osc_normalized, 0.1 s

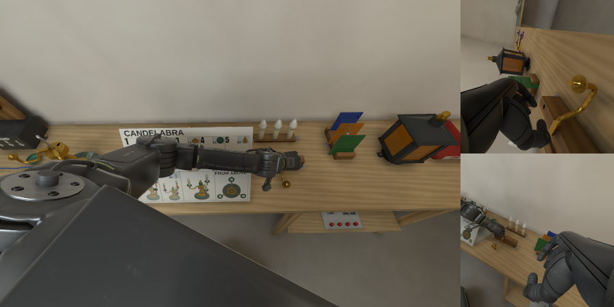R 424 -380 1202, -21 36 -91, 86 50 0, 13, tips 14 21 91, 14 58 92, 6 36 62, -8 34 56, -18 32 51. L 533 -2 906, 52 18 -83, -41 91 -6, 13, tips 14 -21 91, 14 -58 91, 5 -36 62, -8 -34 56, -18 -33 50. Base. Head 26 57. Camera 116 28 1542, 49 24 -84, 43 -90 0

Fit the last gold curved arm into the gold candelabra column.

[0.000, 0.000, 0.000, 0.000, 0.000, 0.000, 0.67, 0.000, 0.000, 0.000, 0.000, 0.000, 0.000, 0.000, 0.000, 0.000, 0.000, 0.000, 0.000, 0.000, 0.000, 0.000, 0.037, 0.013, -0.041, 0.000, 0.000, 0.000, 0.68, 0.000, 0.000, 0.000, 0.000, 0.000, 0.000, 0.000, 0.000, 0.000, 0.000, 0.000, 0.000, 0.000, 0.000, 0.000, 0.000, 0.000, 0.000, 0.000, 0.000]
